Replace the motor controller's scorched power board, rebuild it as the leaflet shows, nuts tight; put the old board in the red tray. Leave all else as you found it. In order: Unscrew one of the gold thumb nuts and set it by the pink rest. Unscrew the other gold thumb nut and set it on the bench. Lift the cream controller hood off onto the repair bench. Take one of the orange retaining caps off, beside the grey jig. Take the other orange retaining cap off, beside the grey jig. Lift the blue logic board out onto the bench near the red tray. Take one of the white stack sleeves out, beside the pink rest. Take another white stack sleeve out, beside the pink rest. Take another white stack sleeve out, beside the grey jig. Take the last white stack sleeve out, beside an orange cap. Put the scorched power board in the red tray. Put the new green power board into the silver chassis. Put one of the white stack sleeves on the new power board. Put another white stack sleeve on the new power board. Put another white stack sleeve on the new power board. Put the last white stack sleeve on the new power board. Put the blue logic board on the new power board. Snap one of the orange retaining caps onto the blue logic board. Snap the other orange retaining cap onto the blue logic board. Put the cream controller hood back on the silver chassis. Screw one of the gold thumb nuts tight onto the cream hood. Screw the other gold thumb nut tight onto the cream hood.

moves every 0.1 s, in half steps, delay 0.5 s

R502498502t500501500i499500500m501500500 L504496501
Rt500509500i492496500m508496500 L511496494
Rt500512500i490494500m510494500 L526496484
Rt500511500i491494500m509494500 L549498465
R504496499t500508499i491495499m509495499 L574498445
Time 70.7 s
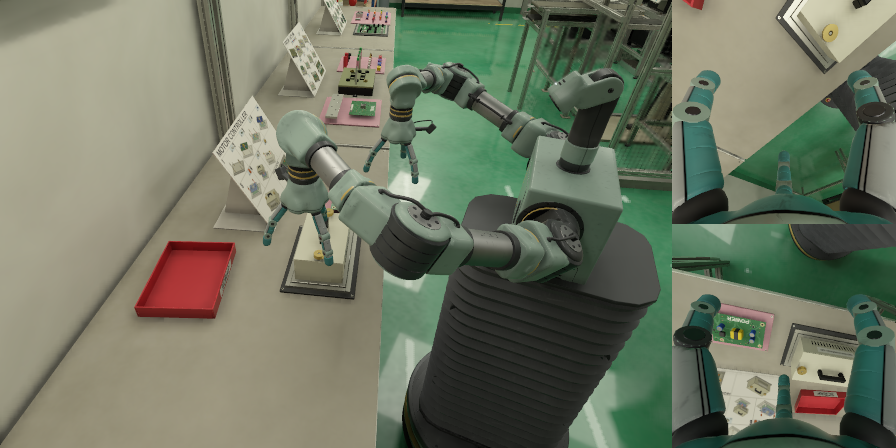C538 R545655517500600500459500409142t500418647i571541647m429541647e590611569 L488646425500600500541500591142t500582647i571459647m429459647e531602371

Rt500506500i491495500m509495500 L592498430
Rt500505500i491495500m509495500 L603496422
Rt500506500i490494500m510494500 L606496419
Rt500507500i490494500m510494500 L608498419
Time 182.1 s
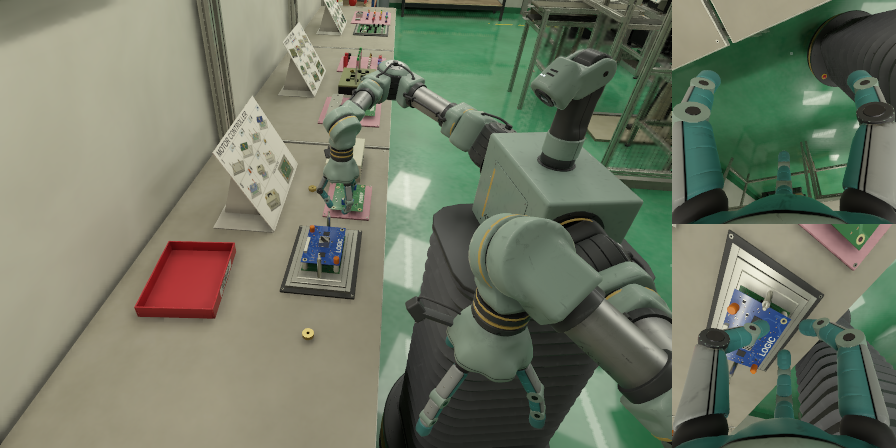C538 R507673493500600501599500489040t500472646i524514647m476514646e543606555 L547630328500600500493500600142t500582647i571459647m429459647e598601289

R498524427e458514430
R500524462e477512461
R502516486
hold
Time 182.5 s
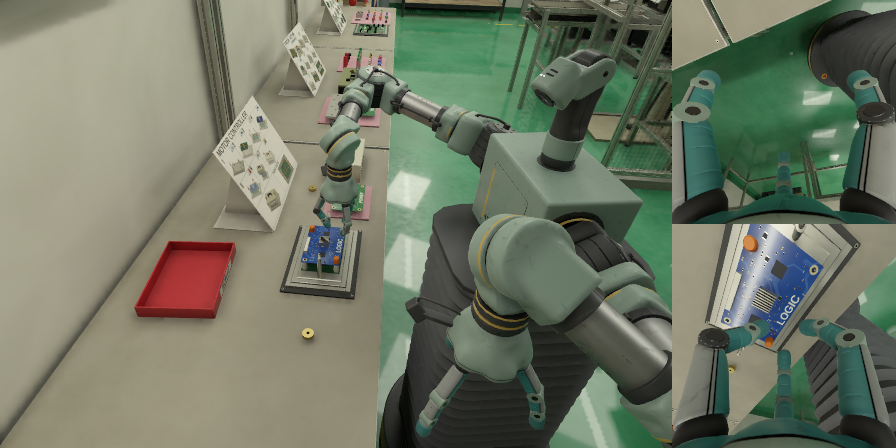C538 R505674470500600500599500489040t500472646i524514647m476514646e528605539 L547630328500600500493500600142t500582647i571459647m429459647e598601289

L503496504
hold
hold
hold
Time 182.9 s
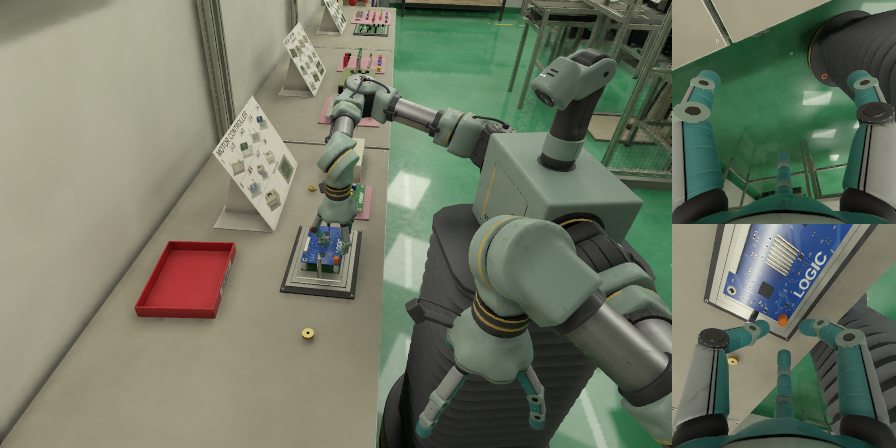C538 R504678458500600500599500489040t500472646i524514647m476514646e520607526 L547630328500600500493500600142t500582647i571459647m429459647e598601289

hold
hold
hold
hold
R501498504
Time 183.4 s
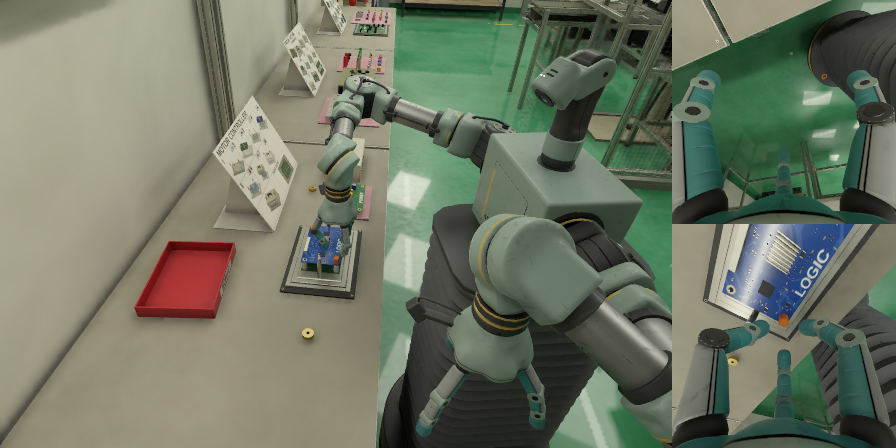C538 R504678458500600500599500489040t500472646i524514647m476514646e520607525 L547630328500600500493500600142t500582647i571459647m429459647e598601289

hold
hold
R503498504
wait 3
R502510502t500504500i496497500m504498500
R502524502500502500500
R502538502i495497500m504497500
R502542502t500500501i498499499m501499499
R502542502t500505498i492496497m507496497
R502536502t500502500i499500500m501499500
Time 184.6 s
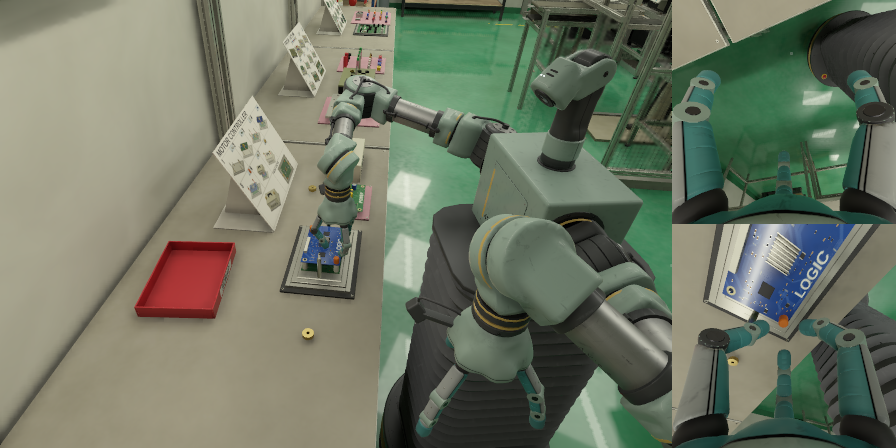C538 R504678458500600500599500489040t500472646i524514647m476514646e520607526 L547630328500600500493500600142t500582647i571459647m429459647e598601289

R502524502t500505498i493496498m506496498
Rt500500501i502501501m498501501
Rt500505498i493496497m506496497
Rt500498502i504502502m497502502
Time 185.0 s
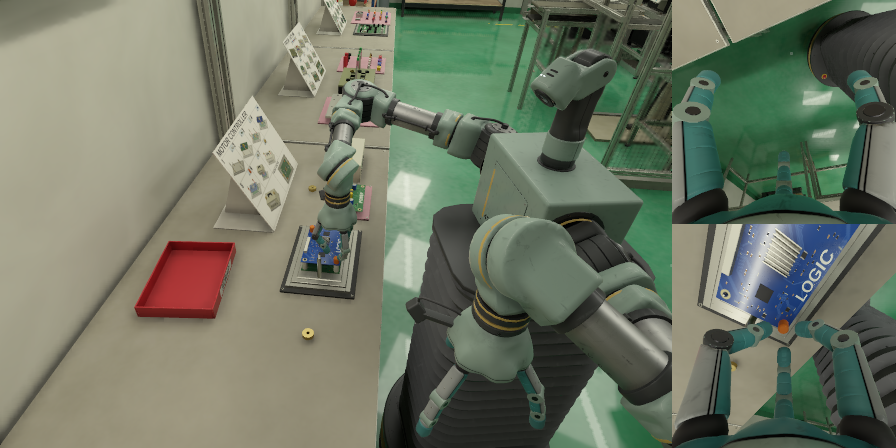C538 R504684458500600500599500488030t500476646i520511647m480512646e519611525 L547630328500600500493500600142t500582647i571459647m429459647e598601289

Rt500498501
Ri505503502
Rt500504501i497498501m503499501
Rt500504500m504498500
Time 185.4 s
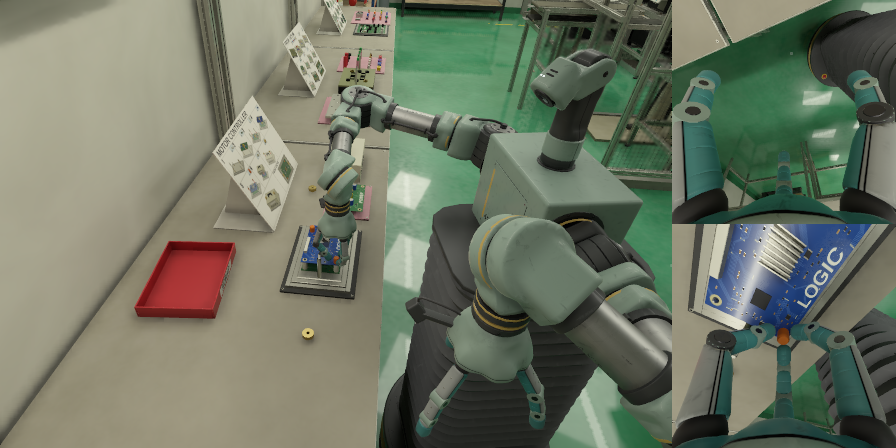C538 R504689458500600500599500488021t500480645i515509645m484509645e518614525 L547630328500600500493500600142t500582647i571459647m429459647e598601289

Rt500505500i495497500m505497500
Rt500506500i494497500m505497500
Ri495497500m504497500
Rt500505500i495497500m505497500
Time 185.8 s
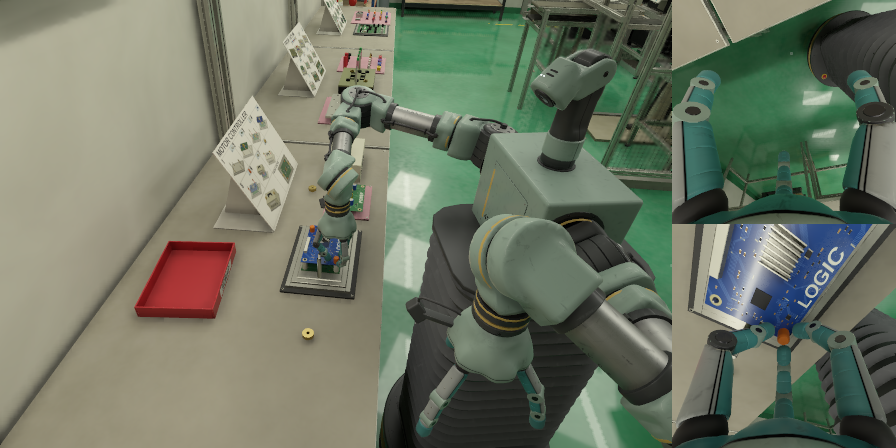C538 R504689458500600500599500488025t500479646i518510647m482510646e518614525 L547630328500600500493500600142t500582647i571459647m429459647e598601289

Rt500504498i494497497m506497497
Rt500511493i485492490m515491490
Rt500518489i477487483m523487484
Rt500520488i476486482m524486482
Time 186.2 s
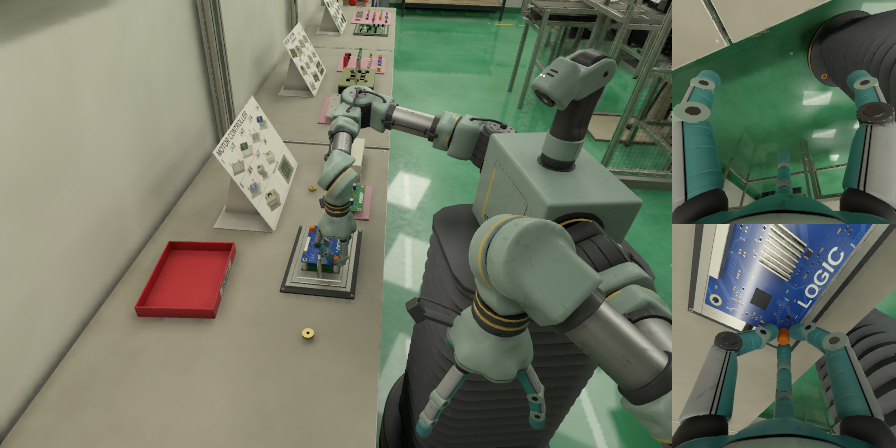C538 R504689458500600500599500488014t500485647i513507647m487508647e518614525 L547630328500600500493500600142t500582647i571459647m429459647e598601289

R502494502t500519489i478486483
R502488502
R502486502
Rm523486483
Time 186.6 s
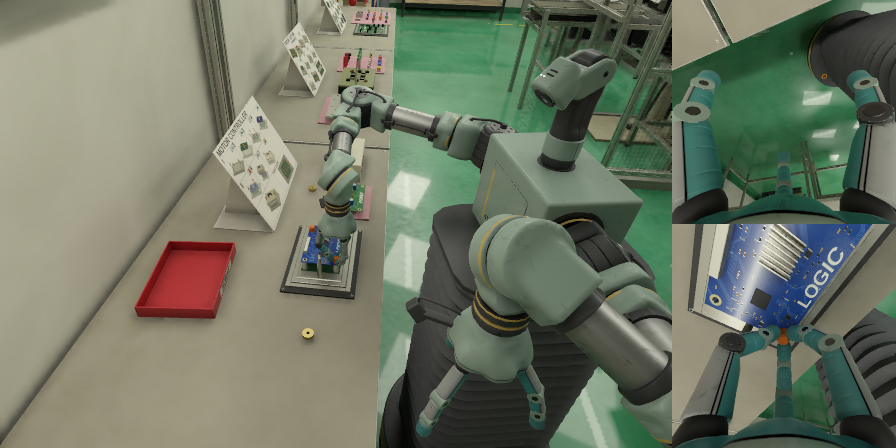C538 R504689458500600500599500488009t500487646i510506647m488507647e518614525 L547630328500600500493500600142t500582647i571459647m429459647e598601289

hold
Ri477489484
hold
hold
R502486502
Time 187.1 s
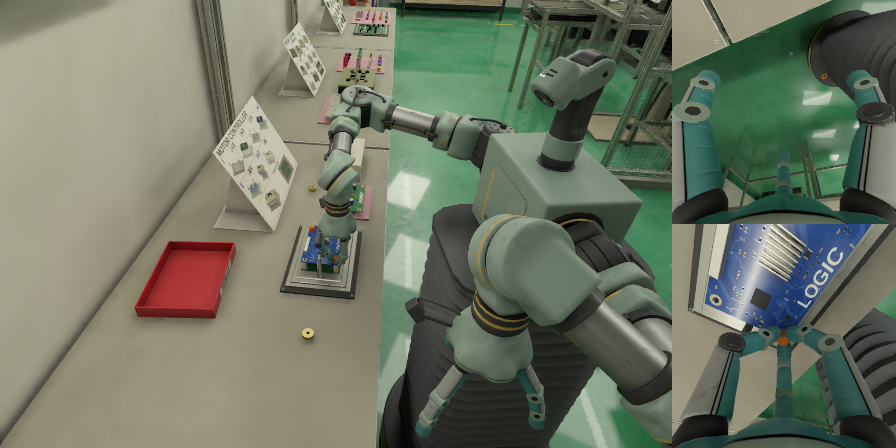C538 R504688458500600500599500488008t500488646i510505646m489507646e519614525 L547630328500600500493500600142t500582647i571459647m429459647e598601289

R502472502
R502450502i477489484m522484484
R504438499
R510424486
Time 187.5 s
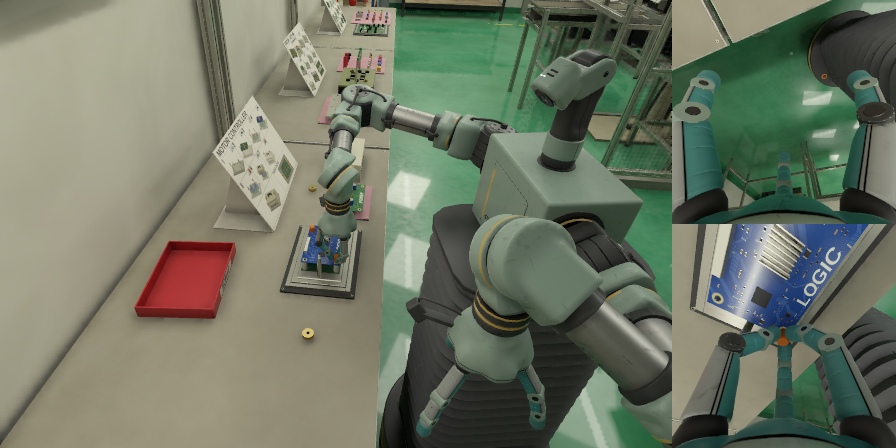C538 R504687458500600500599500488008t500488646i510504646m489507646e519613525 L547630328500600500493500600142t500582647i571459647m429459647e598601289

R516426465
R526468437
R534522415
R540564402
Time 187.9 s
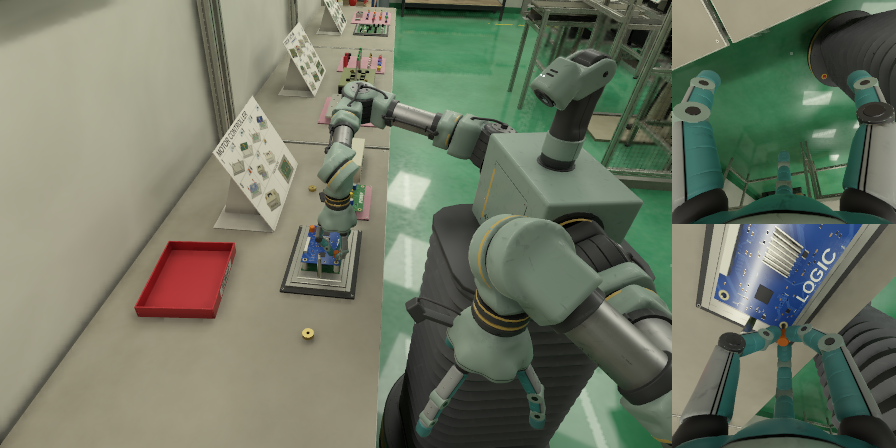C538 R504683458500600500599500488008t500488646i510505646m489507646e519611525 L547630328500600500493500600142t500582647i571459647m429459647e598601289

R542580400
R539590406
R535596421
R526598447i477490484m522484483
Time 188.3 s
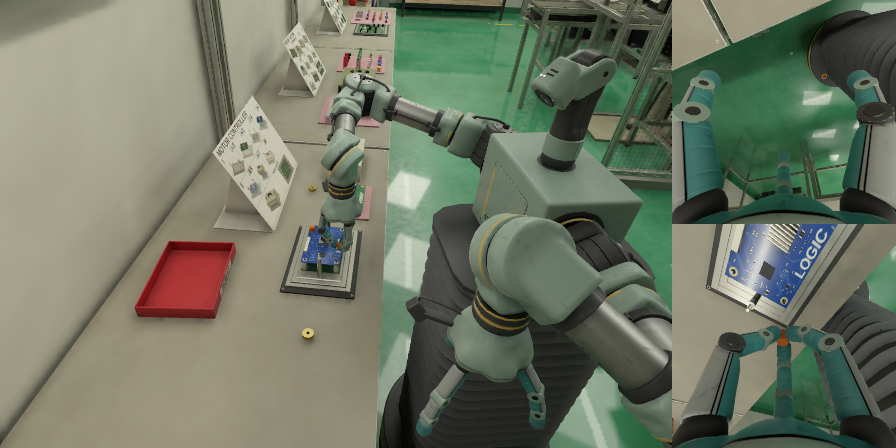C538 R507673451500600500599500488008t500488646i509505646m489507646e518604522 L547630328500600500493500600142t500582647i571459647m429459647e598601289

R514592473
R505572493
R502546500
R502522502
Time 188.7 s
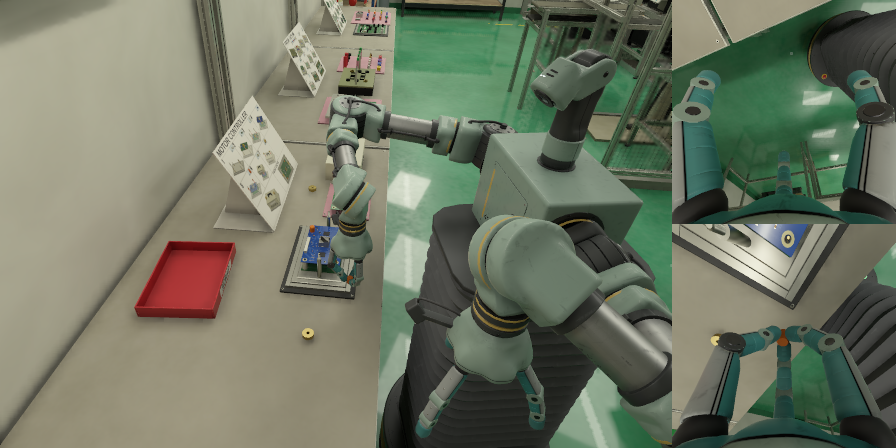C538 R513687434500600501599500488008t500488646i509505646m489507646e512613505 L547631328500600500493500600142t500582647i571459647m429459647e598601289

hold
Ri479489485
hold
hold
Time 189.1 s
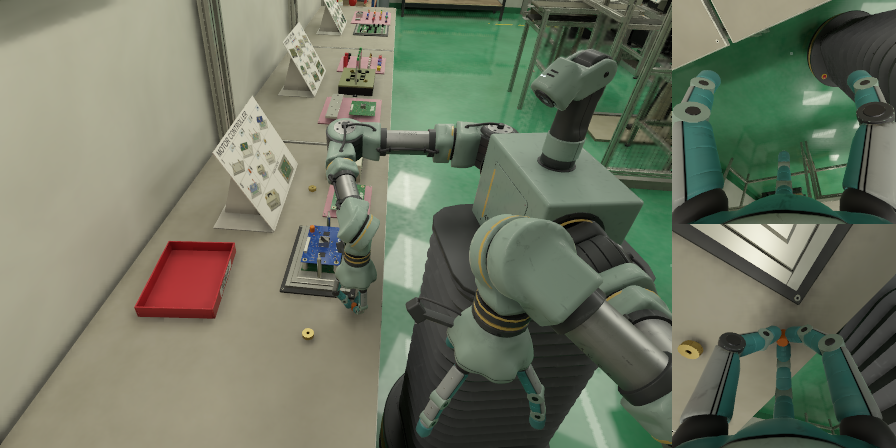C538 R515702429500600500599500488008t500488646i509505646m488506646e510625497 L547630328500600500493500600142t500582647i571459647m429459647e598601289

Rt500510496i489495494m512492493
Rt500501500i499500500m501500500
Rt500499500i501501500m499501500
Rt500497500i502501500m498501500
Rt500497499i502501499m497501499
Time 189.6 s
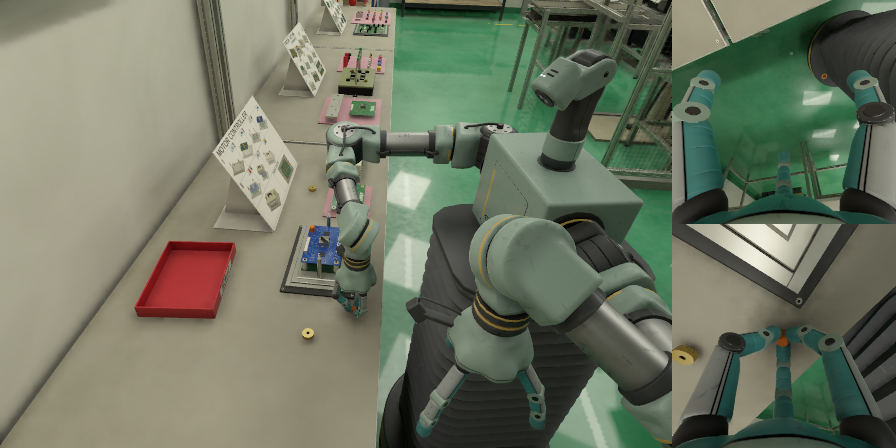C538 R515704429500600500599500488008t500488646i509505646m488506646e510627496 L547630328500600500493500600142t500582647i571459647m429459647e598601289

Rt500493500i507504500m494503500
Rt500495500m495503500
Rm497502500
Rt500499500
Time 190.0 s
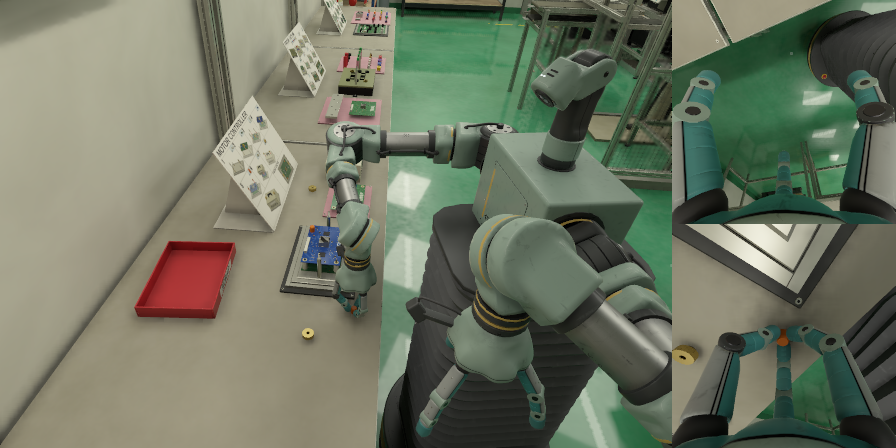C538 R515704429500600500599500488011t500486647i511506647m487507647e510627497 L547630328500600500493500600142t500582647i571459647m429459647e598601289

hold
hold
hold
R500490502
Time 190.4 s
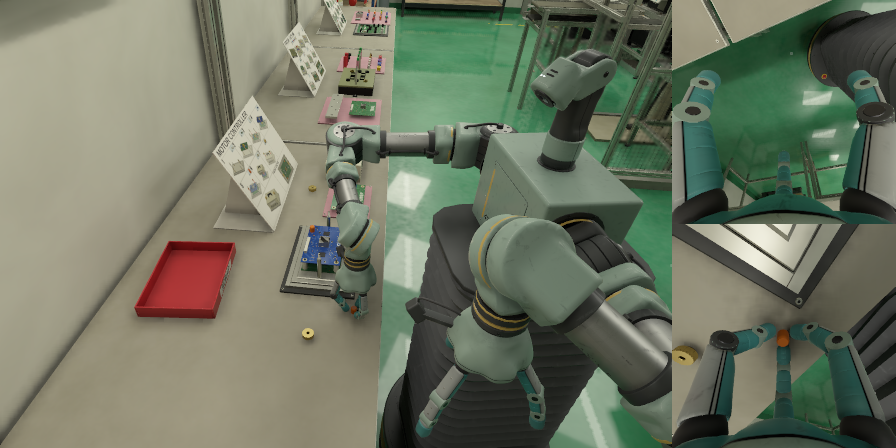C538 R515704429500600500599500488023t500480647i516509646m482510647e510627497 L547630328500600500493500600142t500582647i571459647m429459647e598601289

R502480502
R502458502
R503434504500498500500
R501406504500496500500
R501384504500492500500
R495382519500492500500
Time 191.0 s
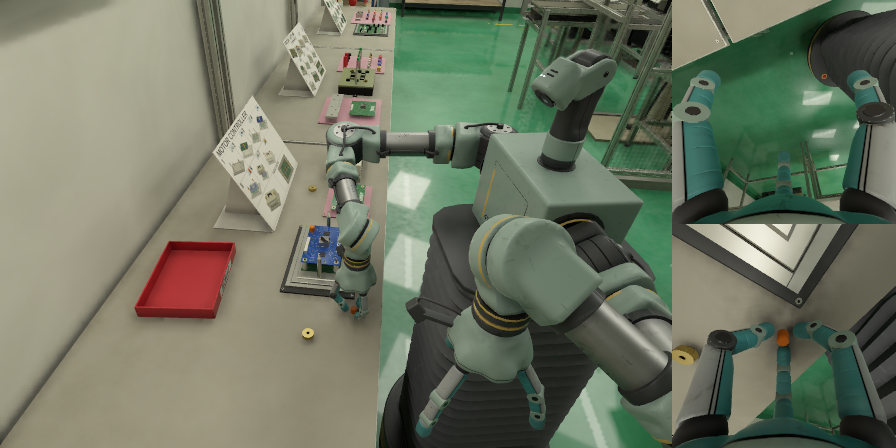C538 R515704429500600500599500488026t500479647i518510646m481510646e510627497 L547630328500600500493500600142t500582647i571459647m429459647e598601289

R482396548500492500500
R465426583500492500500
R453458607500492500500
R447480620500490500500e536476606
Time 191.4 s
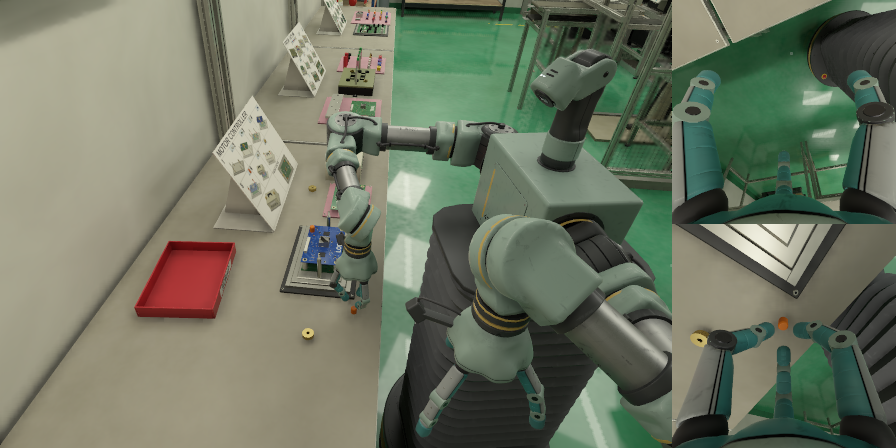C538 R515693429500600500599500490026t500479647i518510646m481510646e510620497 L547630328500600500493500600142t500582647i571459647m429459647e598601289

R446492625500490500500
R446492625500490500500
R446494625500492500500
R446492625500492500500
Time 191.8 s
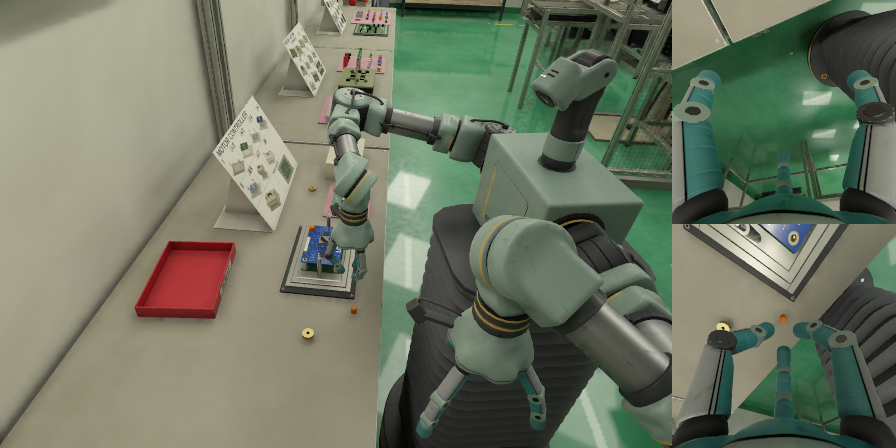C538 R512676437500600500600500494026t500479647i518510646m481510646e512608505 L547630328500600500493500600142t500582647i571459647m429459647e598601289

R446492625500492500500
R446494625502492500500
R447498620502492502500
R454508603502492502500
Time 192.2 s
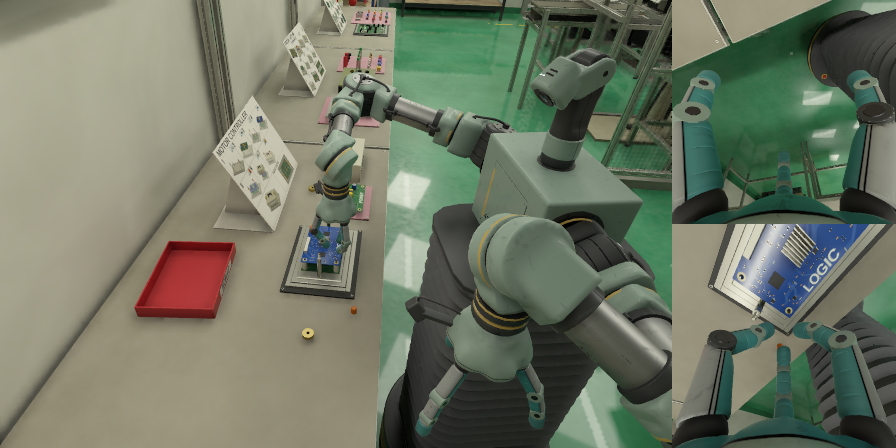C538 R502675458500600499600500500026t500479647i518510646m481510646e519605523 L547630328500600500493500600142t500582647i571459647m429459647e598601289

R470522574500494502500
R483524541
R495518519500498500500
hold
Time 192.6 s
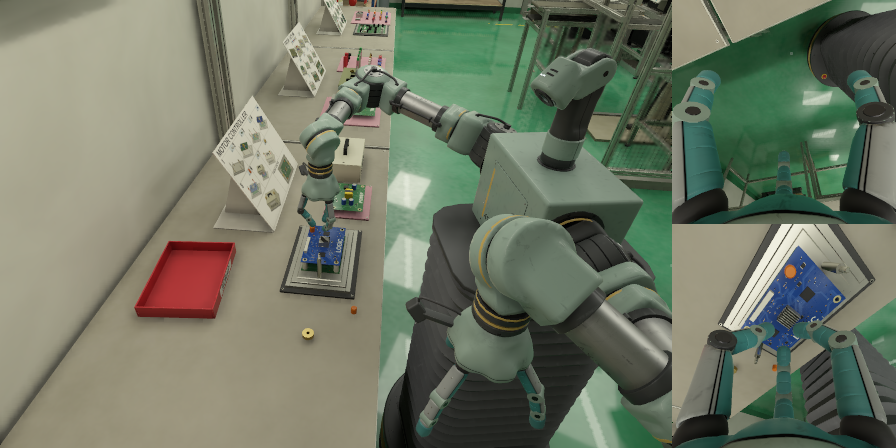C538 R493674479501600499600499505026t500479647i518510646m481510646e527604538 L547630328500600500493500600142t500582647i571459647m429459647e598601289

R502500502
hold
hold
hold
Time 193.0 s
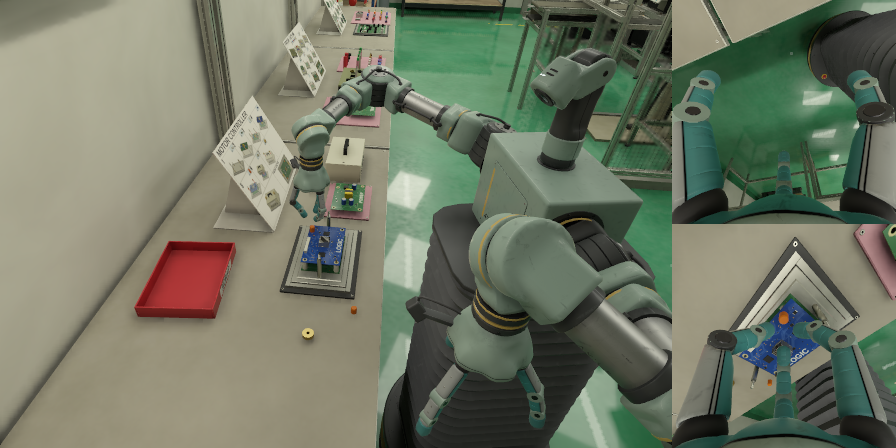C538 R487677491500600499600500508026t500479647i518510646m481510646e532606544 L547630328500600500493500600142t500582647i571459647m429459647e598601289

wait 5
R502498500
hold
hold
R502510500
R502526498
R502540498
R502548500500498502500
R502544502
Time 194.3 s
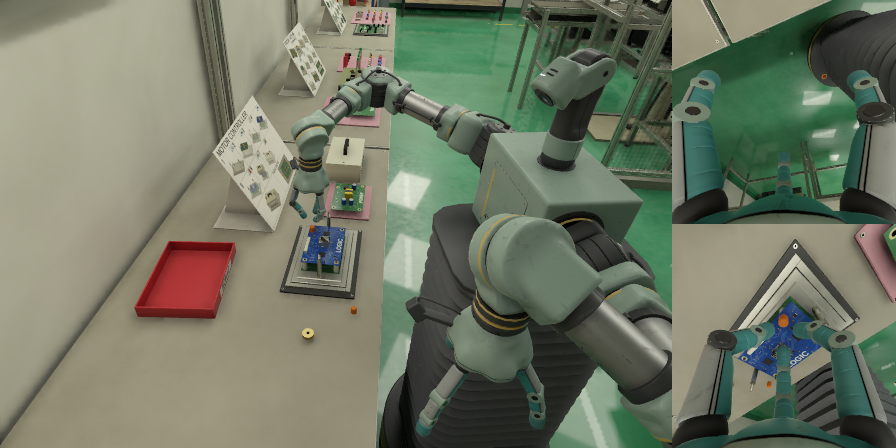C538 R487678491500600500600500508026t500479647i518510646m481510646e532607544 L547630328500600500493500600142t500582647i571459647m429459647e598601289

R502536502
R502520502500500500500
hold
hold
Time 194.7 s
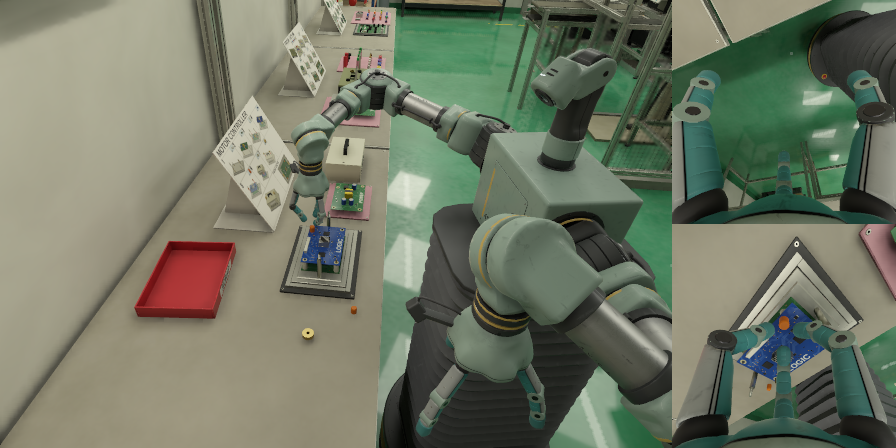C538 R487682490500600500600500508026t500479647i518510646m481510646e531609544 L547630328500600500493500600142t500582647i571459647m429459647e598601289

hold
Rt500504500i497498500m503499500
Rt500505500i496498500m504498500
Rt500505500i496498500m504498500
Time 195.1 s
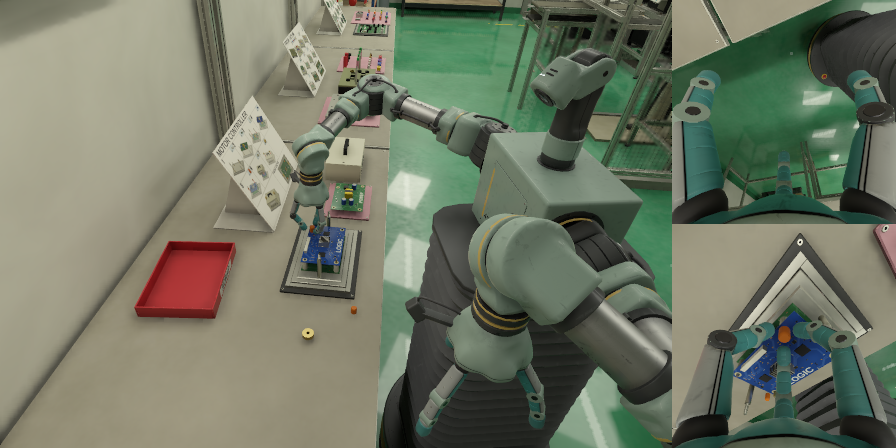C538 R487688490500600500600500509026t500479647i518510646m481510646e530613544 L547630328500600500493500600142t500582647i571459647m429459647e598601289

Rt500505500i496498500m504498500
Rt500505500i496497500m504498500
Rt500505500i496497500m504498500
Rt500500499i500500499m504498500
Rt500502499i498499499m501500500
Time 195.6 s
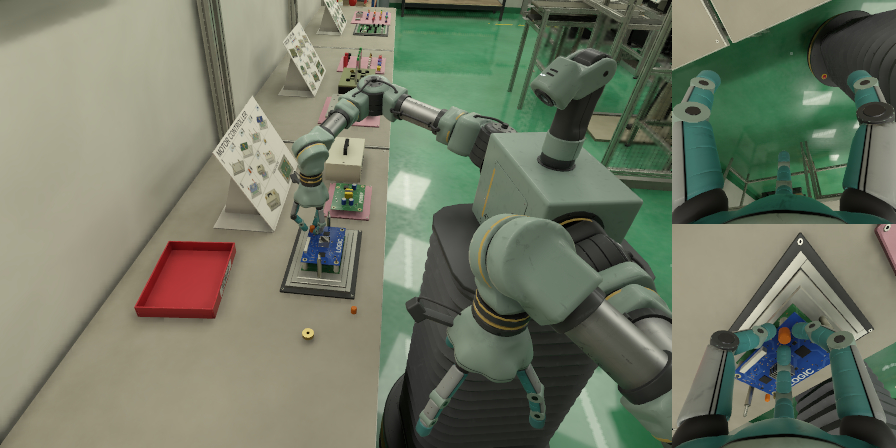C538 R487689490500600500600500509021t500482647i516509647m483510646e530613543 L547630328500600500493500600142t500582647i571459647m429459647e598601289

Rt500509496i489494494m509495495
Rt500515493i482489490m516491490
Rt500515492i482489489m516490489
R502492500t500514493
